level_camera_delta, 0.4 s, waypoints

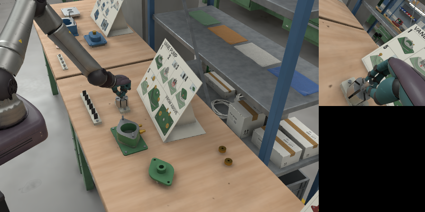R -167 845 1262, 12 97 19, 52 -23 83, 2, tips 13 38 123, 25 61 126, 5 49 122, -10 42 56, -22 42 51. Base. Camera 927, 0 59 81, 100 -1 0

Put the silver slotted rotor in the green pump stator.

R500503500500500500498t507522491i496480492m500499500r500500500l501499501 B500500500
